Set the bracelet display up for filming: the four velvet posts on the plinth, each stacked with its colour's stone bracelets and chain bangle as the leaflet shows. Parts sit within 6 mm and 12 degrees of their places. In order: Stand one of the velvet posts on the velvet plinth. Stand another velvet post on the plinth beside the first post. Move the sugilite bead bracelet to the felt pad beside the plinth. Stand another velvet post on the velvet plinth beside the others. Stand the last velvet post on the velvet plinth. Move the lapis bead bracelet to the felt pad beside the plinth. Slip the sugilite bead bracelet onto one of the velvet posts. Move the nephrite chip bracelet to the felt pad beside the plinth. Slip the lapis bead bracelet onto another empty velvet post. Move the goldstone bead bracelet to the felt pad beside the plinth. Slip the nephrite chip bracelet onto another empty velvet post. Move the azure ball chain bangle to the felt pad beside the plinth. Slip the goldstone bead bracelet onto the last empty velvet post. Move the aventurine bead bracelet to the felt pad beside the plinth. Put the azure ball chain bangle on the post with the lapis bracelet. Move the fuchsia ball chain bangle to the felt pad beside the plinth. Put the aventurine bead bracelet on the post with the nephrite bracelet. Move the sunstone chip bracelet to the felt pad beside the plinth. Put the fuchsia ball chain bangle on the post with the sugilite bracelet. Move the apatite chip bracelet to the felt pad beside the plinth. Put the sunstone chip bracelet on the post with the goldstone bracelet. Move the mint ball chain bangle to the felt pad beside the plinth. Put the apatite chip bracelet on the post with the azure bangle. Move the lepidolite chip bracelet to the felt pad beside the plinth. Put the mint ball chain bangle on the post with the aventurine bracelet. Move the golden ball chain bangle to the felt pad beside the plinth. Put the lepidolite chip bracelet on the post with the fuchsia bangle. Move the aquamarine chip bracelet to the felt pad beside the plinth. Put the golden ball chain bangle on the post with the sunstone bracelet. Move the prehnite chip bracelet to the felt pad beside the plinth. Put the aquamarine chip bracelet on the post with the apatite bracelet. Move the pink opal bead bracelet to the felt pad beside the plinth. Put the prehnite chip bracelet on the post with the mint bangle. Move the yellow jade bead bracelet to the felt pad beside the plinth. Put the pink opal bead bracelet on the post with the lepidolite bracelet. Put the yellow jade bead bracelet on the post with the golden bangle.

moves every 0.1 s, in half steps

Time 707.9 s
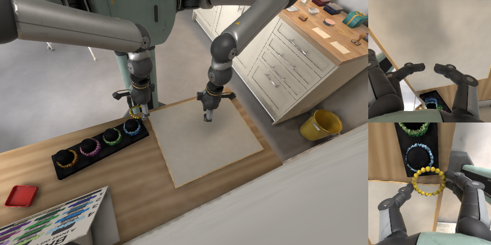C560 R467650347487599493446499584065t500458645i523538647m500541647r477581644e419543322 L539652348500600501505501400016t500518629i523397629m500484630r477397629e583553400

R421486440505500496500
R416498438505500496500e375512498
R415500436502500495500e376514508
R416500438502500495500e381520517
R416498440
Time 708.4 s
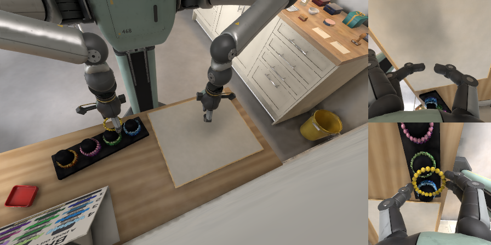C560 R445648329492600497446498584065t500458645i523538647m500541647r477579645e384546323 L539652348500600501505501400016t500518629i523397629m500484630r477397629e583553400

R416500440501500497500
R417500437502500495500
R418502439503500497500
R417504437503500497500e429530535
R417506437503500497500e438528534
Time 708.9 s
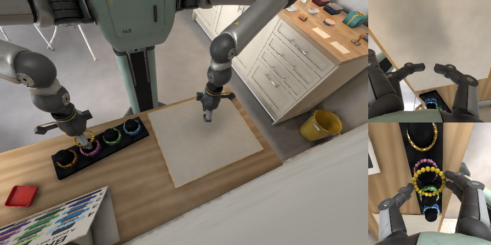C560 R422649311497600500446498584065t500458645i523538647m500541647r477579645e359556333 L539652348500600501505501400016t500518629i523397629m500484630r477397629e583553400

R421504440501500496500e450526532
R430504450501500497500e463524523
R447502461e477516514
R469500477500500500500
R489498493
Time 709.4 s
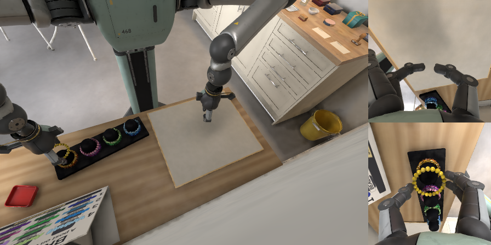C560 R406651299500600502446498584065t500458645i523538647m500541647r477579645e349562339 L539652348500600501505501400016t500518629i523397629m500484630r477397629e583553400

hold
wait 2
R501498502
hold
hold
R503496503
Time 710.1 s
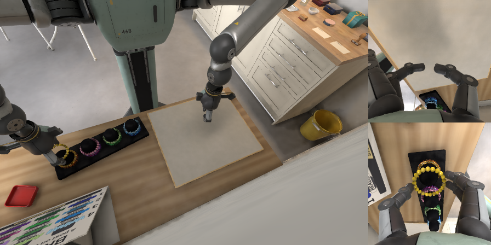C560 R406651298500600501446499584065t500458645i523538647m500541647r477579645e349562339 L539652348500600501505501400016t500518629i523397629m500484630r477397629e583553400

hold
hold
R501498504
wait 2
R501512502
R501526502
